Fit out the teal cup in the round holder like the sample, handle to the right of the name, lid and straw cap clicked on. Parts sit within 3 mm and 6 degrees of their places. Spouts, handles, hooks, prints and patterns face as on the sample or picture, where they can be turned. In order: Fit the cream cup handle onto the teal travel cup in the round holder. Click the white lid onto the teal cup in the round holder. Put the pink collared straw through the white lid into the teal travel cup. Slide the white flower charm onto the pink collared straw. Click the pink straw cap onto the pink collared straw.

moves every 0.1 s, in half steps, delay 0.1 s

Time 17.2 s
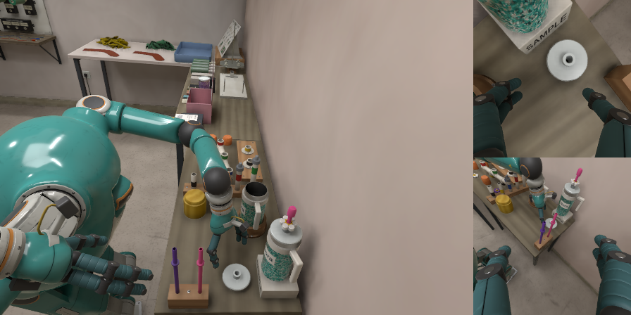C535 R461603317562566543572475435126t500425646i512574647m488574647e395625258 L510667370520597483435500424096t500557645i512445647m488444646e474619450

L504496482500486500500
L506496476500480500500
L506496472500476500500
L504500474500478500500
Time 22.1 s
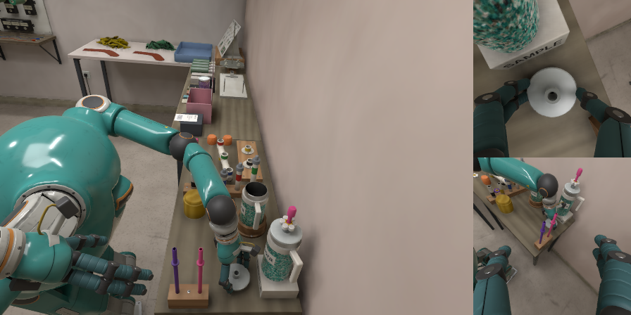C535 R461603317562566543572475435126t500425646i512574647m488574647e395625258 L516673355523597489458500409069t500545645i512459647m488458646e470619429

L500416500500496500500e502460498
L500406504500494500500e500456502
L500402510500494500500
L502402518500494500500
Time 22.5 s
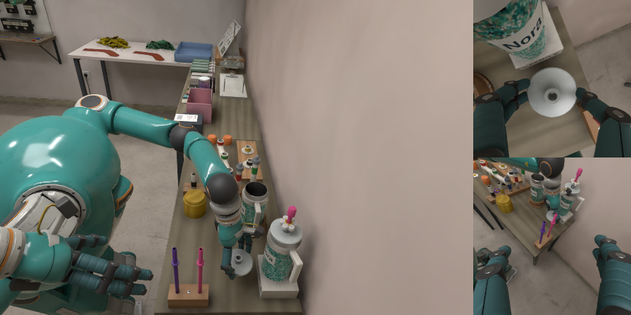C535 R461603317562566543572475435126t500425646i512574647m488574647e395625258 L516655356524597489460500408069t500545645i512459647m488458646e470611429

L504406528498494500500
L504412540498494500500
L503420554500494502500
L505434570500494502500
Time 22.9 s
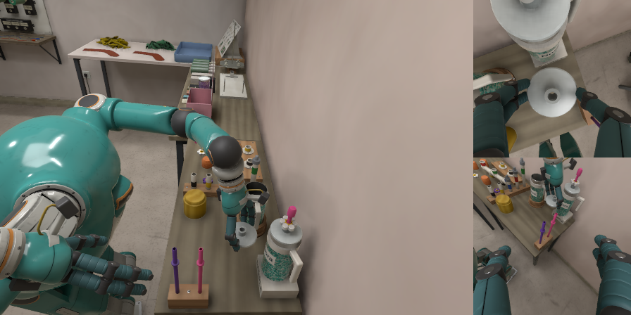C535 R461603317562566543572475435126t500425646i512574647m488574647e395625258 L516635363525596490465499406069t500545645i512459647m488458646e471599434

L507452582500494500500
L509472592500492500500
L509486596500494500500
L509500596500494500500e501500588
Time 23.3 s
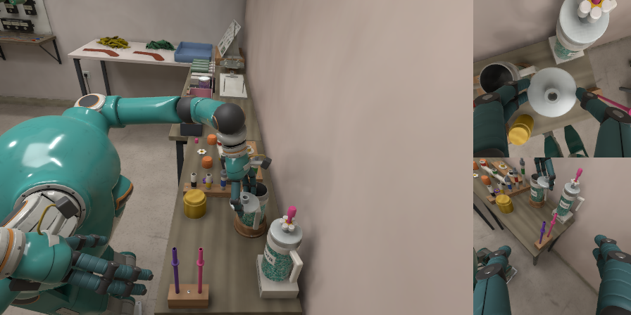C535 R461603317562566543572475435126t500425646i512574647m488574647e395625258 L518625382525596491470499405069t500545645i512459647m488458646e473595448

L507510590500494502500e495502586
L505512576500496502500e495510566
L505512560500496500500
L506510544
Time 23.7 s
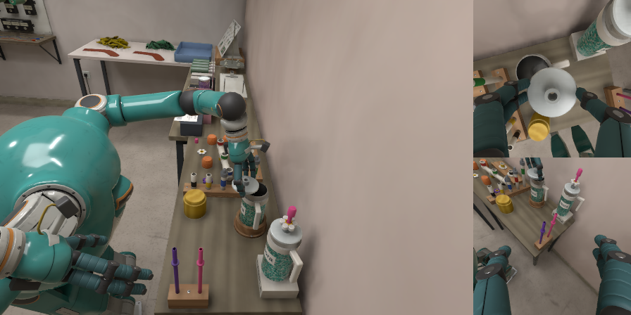C535 R461603317562566543572475435126t500425646i512574647m488574647e395625258 L519627400525596491473498404069t500545645i512459647m488458646e472596466

L504510530
L502506520
L502504514
L500502508
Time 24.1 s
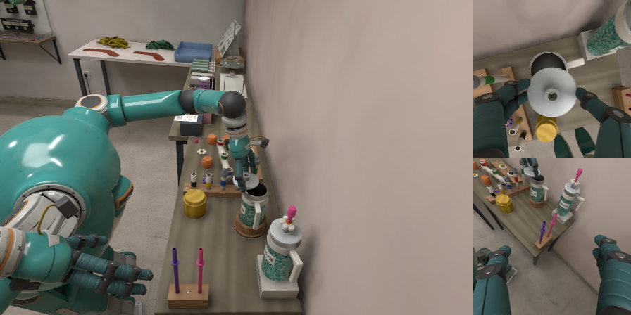C535 R461603317562566543572475435126t500425646i512574647m488574647e395625258 L520629407526596492474498403069t500545645i512459647m488458646e471599473

hold
L500500500
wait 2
L512502498502500502500
L524506496
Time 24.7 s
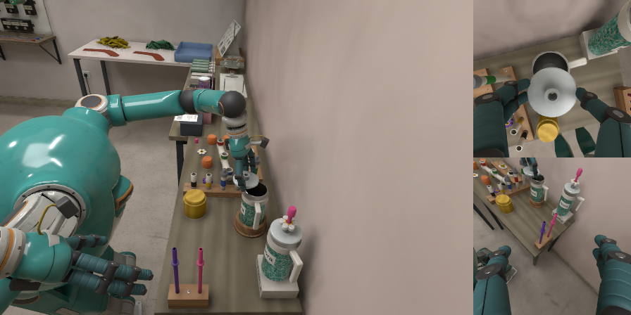C535 R461603317562566543572475435126t500425646i512574647m488574647e395625258 L520629408526596492474499403069t500545645i512459647m488458646e471599474

L532508494
L534512494502500500500
L528514496
L520516496502500500500
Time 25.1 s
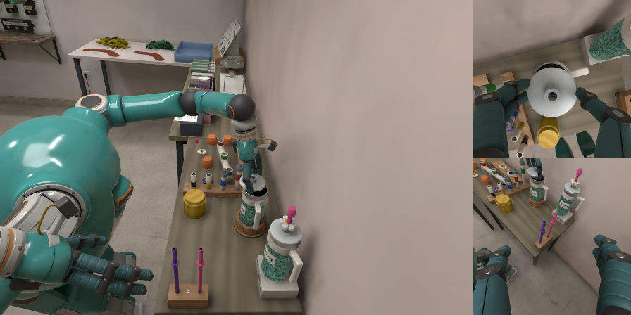C535 R461603317562566543572475435126t500425646i512574647m488574647e395625258 L526631407524597493474500403069t500545645i512459647m488458646e472598469

L512518498
L504518500
L500512500
hold
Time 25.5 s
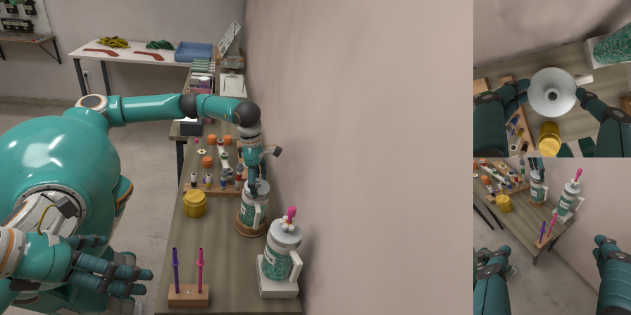C535 R461603317562566543572475435126t500425646i512574647m488574647e395625258 L529635406524597494474500403069t500545645i512459647m488458646e473600467

hold
hold
L500508500
L500516500
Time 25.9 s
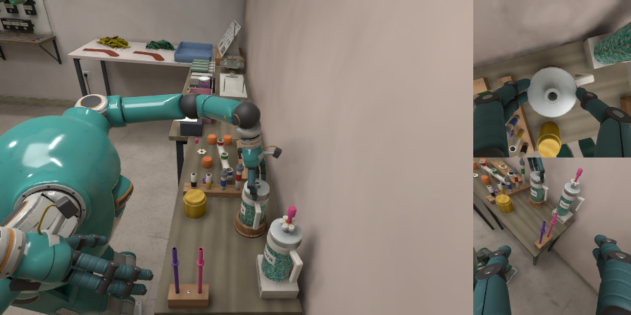C535 R461603317562566543572475435126t500425646i512574647m488574647e395625258 L529635406524597494474500403069t500545645i512459647m488458646e473600468

L500518500
L500522500
L500522502
hold
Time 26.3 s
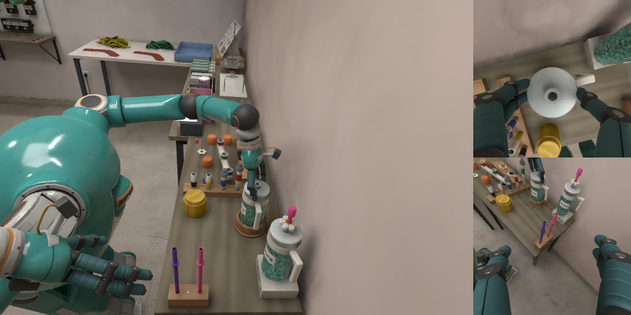C535 R461603317562566543572475435126t500425646i512574647m488574647e395625258 L529636406525597493474500403069t500545645i512459646m488458646e473601468

Lt500465492m500528495
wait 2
L498512502
L498504502t500473495i500521497m500522497
L500498502t500491500i500507500m500507500
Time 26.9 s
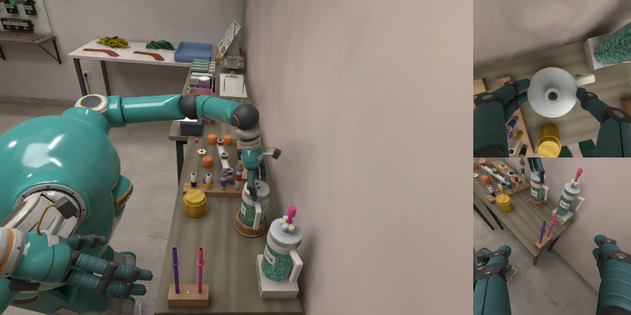C535 R461603317562566543572475435126t500425646i512574647m488574647e395625258 L529636406525597493474500403069t500545645i512459646m488458646e473601468

L500494500t500501500i500499500m500499500
L498492500t500502500i500498500m500498500
Lt500502500i500497500m500497500
L500496500t500503500i500496500m500496500
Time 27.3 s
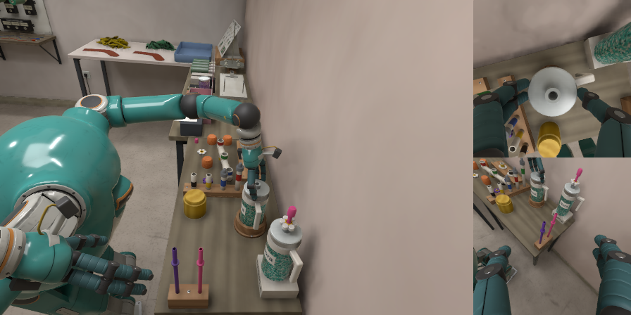C535 R461603317562566543572475435126t500425646i512574647m488574647e395625258 L529635406524597494474500403075t500548645i512457647m488456646e473600468

Lt500508500i500491500m500492500
Lt500505500
hold
hold
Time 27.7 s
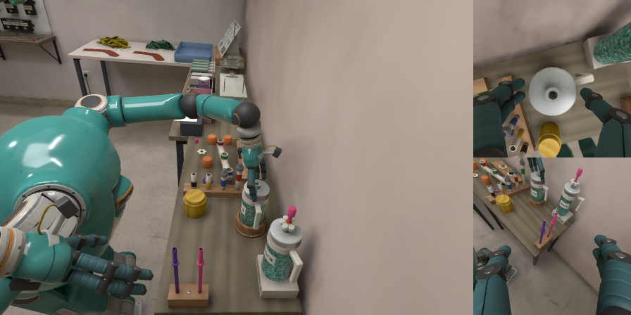C535 R461603317562566543572475435126t500425646i512574647m488574647e395625258 L529635406524597494474500403088t500554645i512449647m488449646e473600468

hold
L500482500
L498460498498502498500t500492500i500504500m500505500
L490446486490508492500t500485500i500512500m500513500
L482442476484516488500m500513500
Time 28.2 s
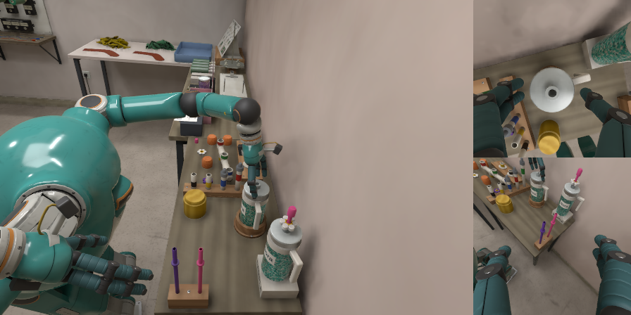C535 R461603317562566543572475435126t500425646i512574647m488574647e395625258 L529631406525597493473500404087t500552645i512449647m488448646e472598467

L478452472480522484500t500493500i500512500m500513500
L476466468478522482500i500512500m500512500
L474476466476522482500t500498500i500512500m500512500
L474478464476524482500t500489500i500512500m500512500
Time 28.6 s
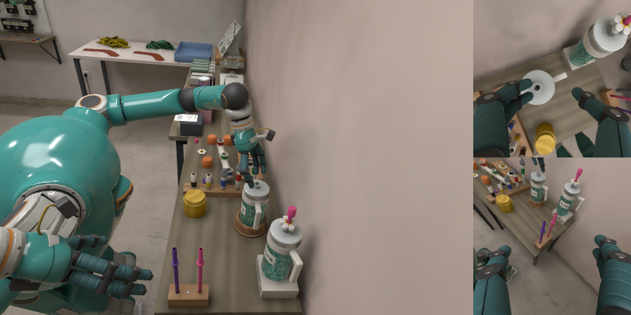C535 R461603317562566543572475435126t500425646i512574647m488574647e395625258 L525620399534591476459491409059t500540645i512463647m488464646e471597473

L474484464478524482500t500488500i500512500m500511500
L474488462478522482500t500488500i500506500m500505500
L474492462476522482500t500495500i500505500m500504500
L472494460476524482500t500495500
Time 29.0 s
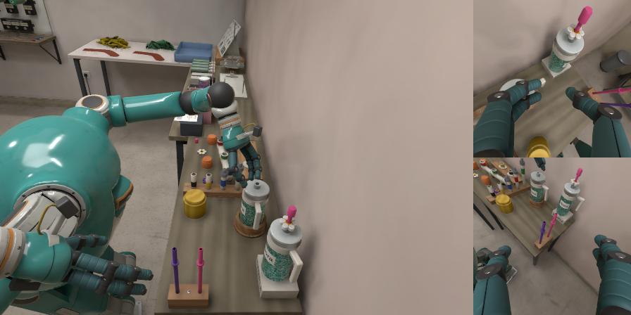C535 R461603317562566543572475435126t500425646i512574647m488574647e395625258 L519616391540580455442483420035t500529646i512476647m488477646e470603479

L472498460476524482500t500497499i500503499
L472500460478524482500t500489497i500509497m500508498e496554506
L472502460478524482500t500497499i500503499m500502499
L472504458476522482500t500491497i500507498m500507498
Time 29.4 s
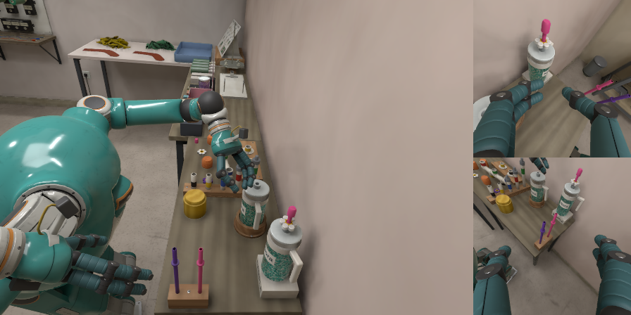C535 R461603317562566543572475435126t500425646i512574647m488574647e395625258 L513615381540564435427480435025t500522645i512480646m488480646e469614482

L474506460476522482500t500503502i500496502m500497502
L474506460478524482500m500497502
L474510458478524482500
L474512460476522482500i500498500m500498500
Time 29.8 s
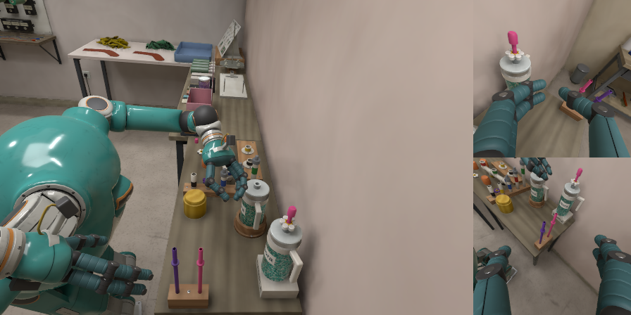C535 R461603317562566543572475435126t500425646i512574647m488574647e395625258 L507615371535546418414482453022t500520645i512481646m488481647e467626481

L476512460476522482500
L476512460478522482500
L476514458478522482500
L476516460478522482500
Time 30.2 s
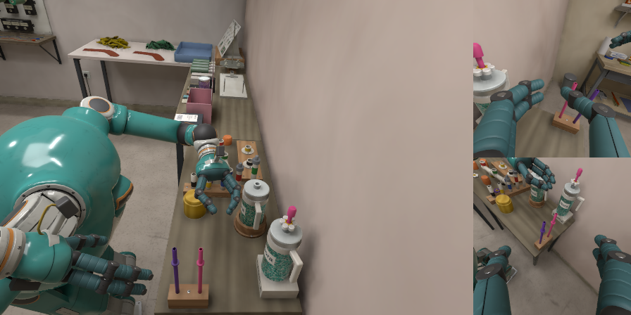C535 R461603317562566543572475435126t500425646i512574647m488574647e395625258 L501617362525526407405488471026t500522646i512479646m488479647e465638478

L476514462480520484500
L478514464482518488500
L480514468488512492500
L484512474494506494500
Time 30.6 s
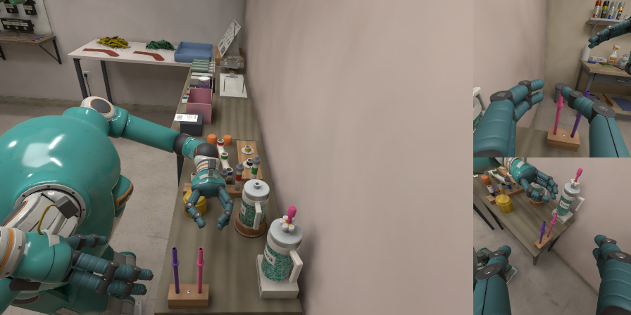C535 R461603317562566543572475435126t500425646i512574647m488574647e395625258 L496619353512509401401497488026t500522646i512479646m488479647e462647472

L488508480496504496500
L490506484
hold
hold
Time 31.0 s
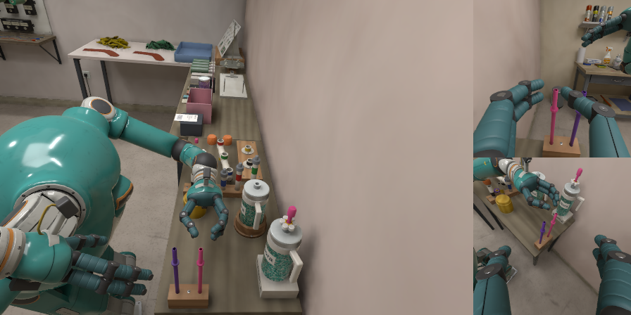C535 R461603317562566543572475435126t500425646i512574647m488574647e395625258 L493621348509505401400500491026t500522646i512479646m488479647e462650468

hold
L494512490
L488526480500502498500
L490530476
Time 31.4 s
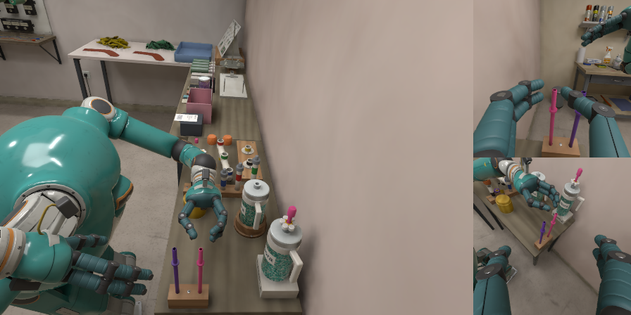C535 R461603317562566543572475435126t500425646i512574647m488574647e395625258 L492622347509505401400500491026t500522646i512479646m488479647e461651468

L496528476500500500500
L500524480
L500520484
L500514488
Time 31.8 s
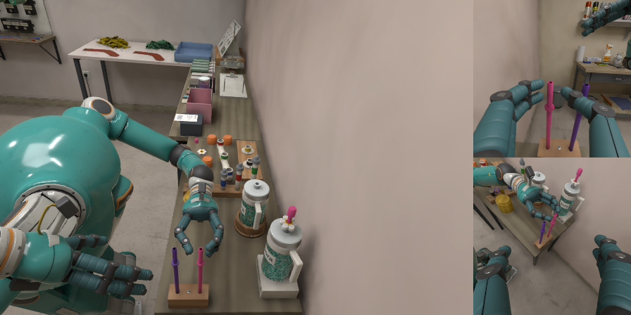C535 R461603317562566543572475435126t500425646i512574647m488574647e395625258 L491628342508505400400500492026t500522646i512479646m488479647e460654464

L502516492
hold
L504502502500500500500
hold
L504502502500500502500
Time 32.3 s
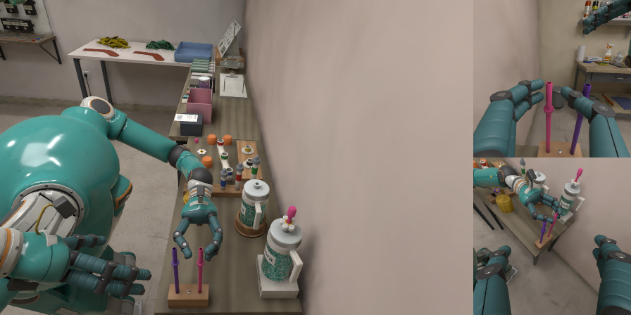C535 R460603317562566543572475435126t500425646i512574647m488574647e395625259 L491628340508505400400502492026t500522646i512479646m488479647e460654463

hold
L504502502500500502500
L506502500500500500500
hold
hold
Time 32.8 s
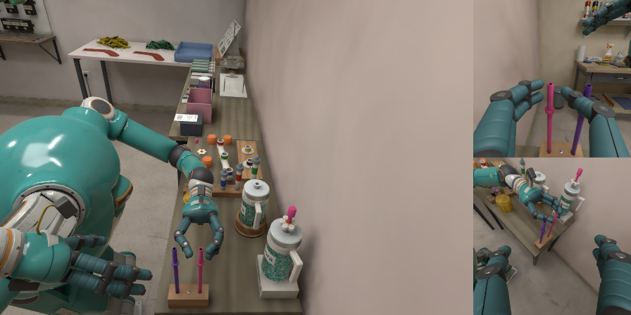C535 R461603317562566543572475435126t500425646i512574647m488574647e395625258 L491628340508504400400503492026t500522646i512479646m488479647e461654463

L502502500500500500500
Le506488508
L502502500e510482512
Le510480510
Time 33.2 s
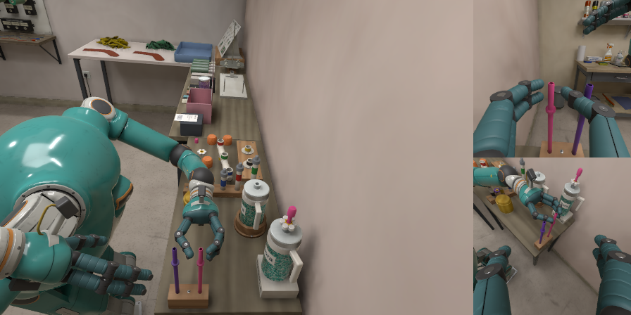C535 R461603317562566543572475435126t500425646i512574647m488574647e395625258 L492628340508504400400503492026t500522646i512479646m488479647e461653463

hold
hold
hold
hold
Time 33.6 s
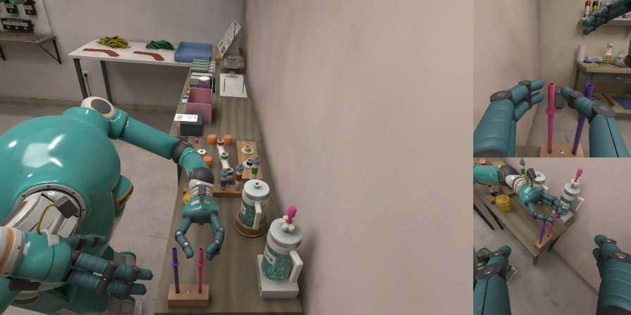C535 R461603317562566543572475435126t500425646i512574647m488574647e395624258 L492628340508504400400503492026t500522646i512479646m488479647e462650465

L500500500
hold
hold
hold
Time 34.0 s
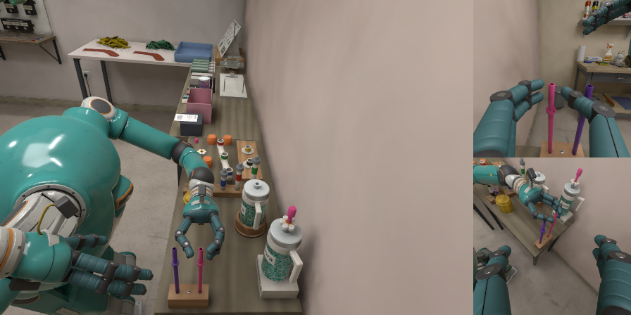C535 R461603317562566543572475435126t500425646i512574647m488574647e395625258 L492628340508504400400503492026t500522646i512479646m488479647e462650465

hold
hold
hold
hold
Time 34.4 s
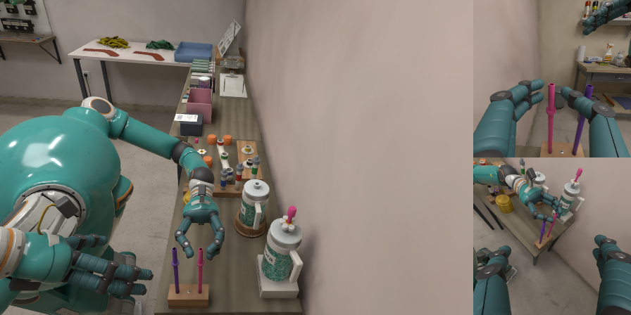C535 R461603317562566543572475435126t500425646i512574647m488574647e395625258 L492628340508504400400503492026t500522646i512479646m488479647e462650465

hold
hold
hold
hold
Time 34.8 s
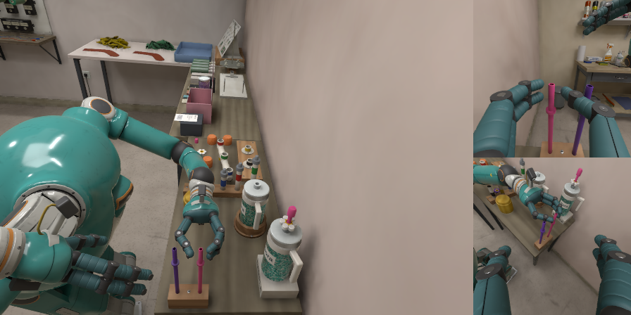C535 R461603317562566543572475435126t500425646i512574647m488574647e395625258 L492628340508504400400503492026t500522646i512479646m488479647e462650465

hold
hold
hold
hold
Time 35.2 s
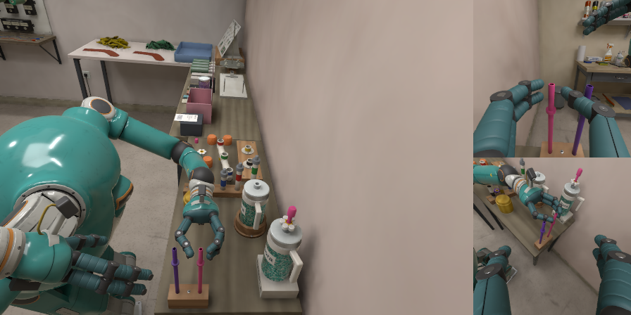C535 R461603317562566543572475435126t500425646i512574647m488574647e395625258 L492628340508504400400503492026t500522646i512479646m488479647e462650465

hold
Le510482510
Le518460520
Le520450520
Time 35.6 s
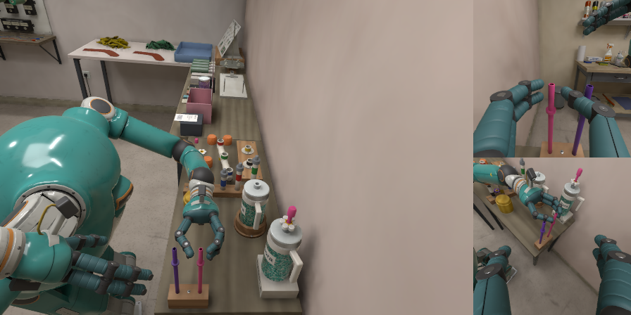C535 R461603317562566543572475435126t500425646i512574647m488574647e395625258 L492628340508504400400503492026t500522646i512479646m488479647e463649466

Le514460516
L500500500
hold
hold
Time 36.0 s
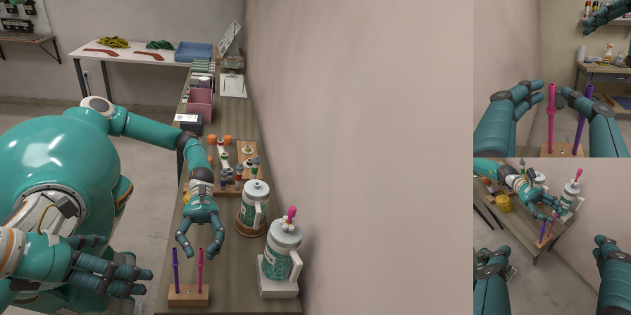C535 R461603317562566543572475435126t500425646i512574647m488574647e395625258 L492628340508504400400502492026t500522646i512479646m488479647e466641469

L498510498500500502500
L498518498502500504500
L498514498502498504500
hold
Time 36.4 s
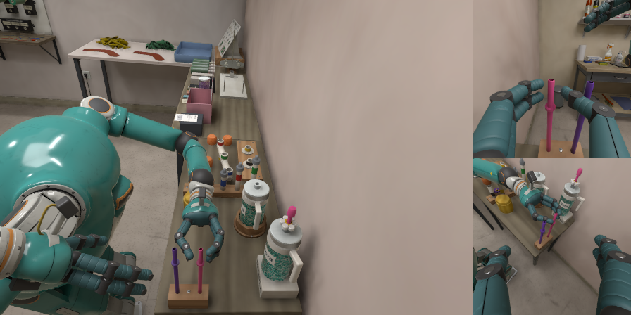C535 R461603317562566543572475435126t500425646i512574647m488574647e395625258 L491630340508505400400501492026t500522646i512479646m488479647e466642469

hold
hold
L502500504t500495500i500504500m500505500
L504500506
Lt500494500i500504500m500505500
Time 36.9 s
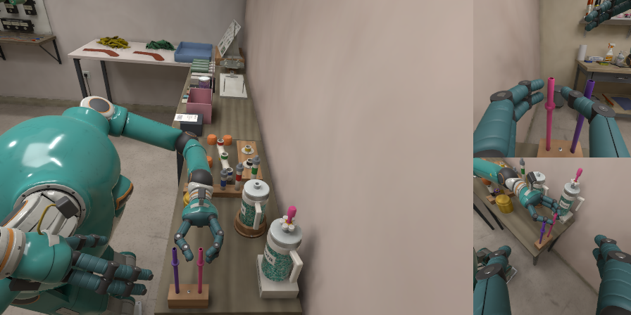C535 R461603317562566543572475435126t500425646i512574647m488574647e395625258 L491631340509506401400500491024t500521646i512480646m488480647e466642469

Lt500495500i500505500m500505500
L500500500t500495500m500505500
Lt500495500i500505500m500505500
Lt500495500i500505500m500505500
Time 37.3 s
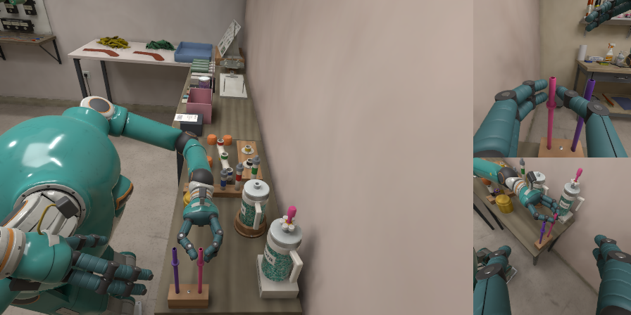C535 R461603317562566543572475435126t500425646i512574647m488574647e395625258 L492631341509505401400500491011t500514646i512485646m488486647e466642470

Lt500499500i500505500m500501500
Lt500497499i500501500m500502499
Lt500493497i500503498m500505498
Lt500489495i500505497m500507497
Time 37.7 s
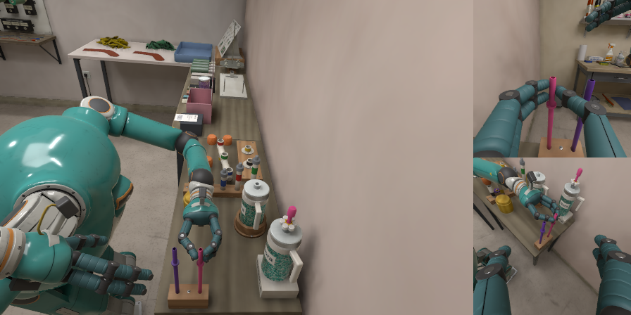C535 R461603317562566543572475435126t500425646i512574647m488574647e395625258 L492631341509505401400500491008t500513646i512488647m488488647e466642470

Li500507497m500508497
L500496500t500490496i500508497m500509497
L500482500
L500464500t500491496
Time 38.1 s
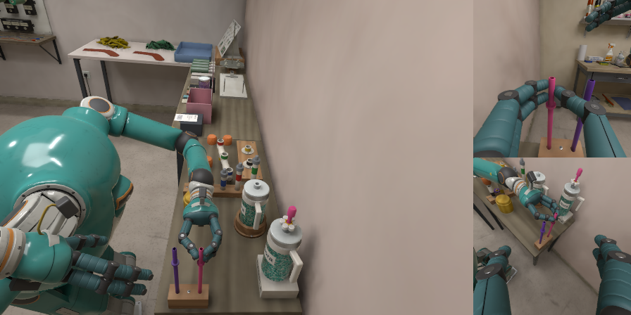C535 R461603317562566543572475435126t500425646i512574647m488574647e395625258 L492630341509505401400500491005t500510645i512488646m488488647e466642470

L500448500
L500438502
L504428512498498500500
L510424524498494500500
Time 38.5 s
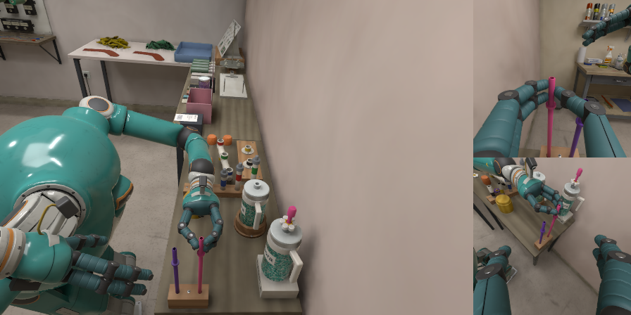C535 R461603317562566543572475435126t500425646i512574647m488574647e395625258 L492620341509506401400500491005t500510645i512488646m488488647e468635469

L518426544500486500500
L525430560500478500500
L529438572498474500500
L533444578498472500500
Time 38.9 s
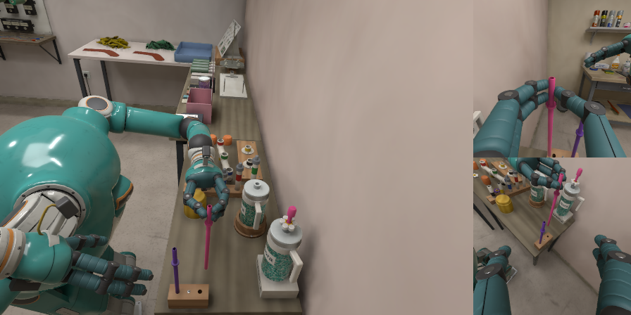C535 R461603317562566543572475435126t500425646i512574647m488574647e395625258 L496604350520505402402500480005t500510645i512488646m488488647e469627476

L535450580500472500500
L537454582500472500500
L537460582498474500500
L537464584498474500500
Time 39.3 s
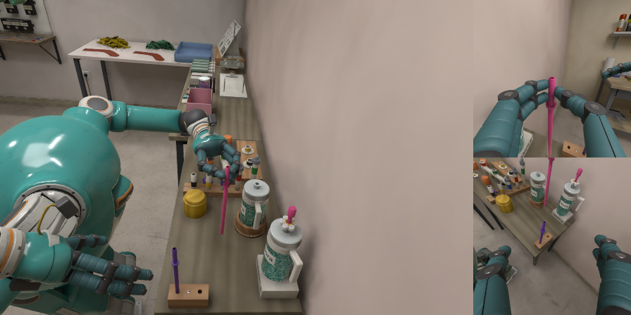C535 R461603317562566543572475435126t500425646i512574647m488574647e395625258 L504592369540505409409500460005t500510645i512488646m488488647e466626485

L539466586500472500500
L539468586500472500500
L539472582500474500500
L537478578500476500500
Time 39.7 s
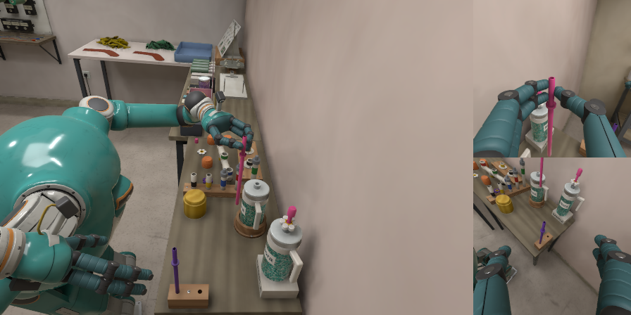C535 R461603317562566543572475435126t500425646i512574647m488574647e395625258 L513584388558504419419500442005t500510645i512488646m488488647e461624495

L531486568498480500500
L525492554498488498500
L520496538500494498500
L514500526500496500500
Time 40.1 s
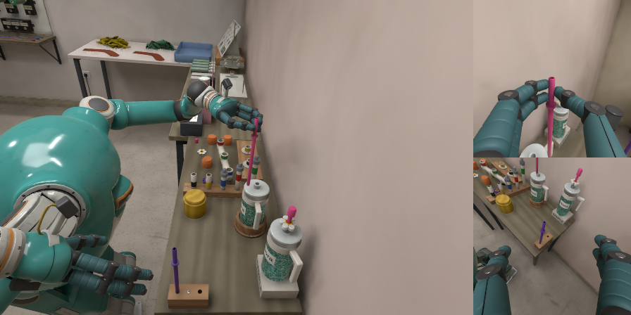C535 R461603317562566543572475435126t500425646i512574647m488574647e395625258 L520581403569503428428500431005t500510645i512488646m488488647e457623502

L508502516
L504502508
L502502504
hold
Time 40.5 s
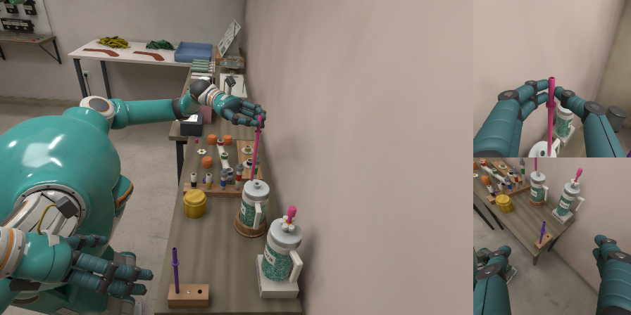C535 R461603317562566543572475435126t500425646i512574647m488574647e395625258 L522581408571503429429500429005t500510645i512488646m488488647e455622504

hold
Lt500492497m500510496
hold
hold
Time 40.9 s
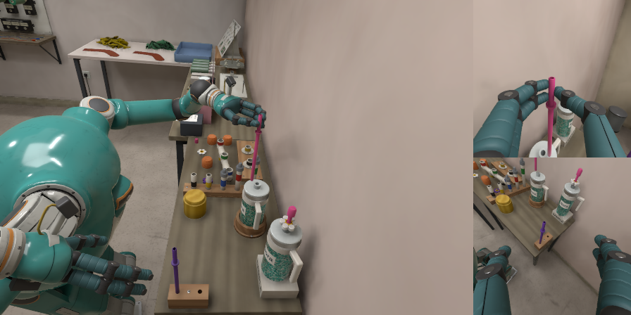C535 R461603317562566543572475435126t500425646i512574647m488574647e395625258 L522581408571503429429500429005t500510645i512488646m488489647e455623504

L512504502
L524510504
L524516504
L518518502
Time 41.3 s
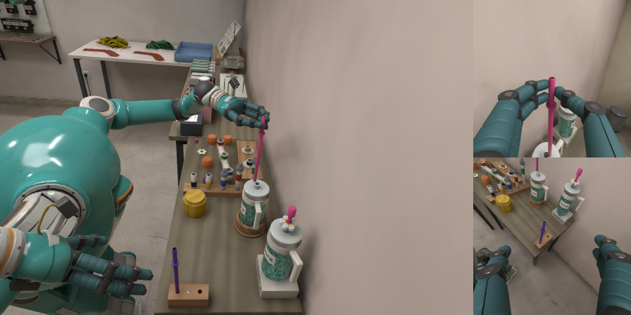C535 R461603317562566543572475435126t500425646i512574647m488574647e395625258 L525583408571503429429500429005t500511645i512488646m488489647e455623504

L510516502
L502514500
L500514500
L500512500
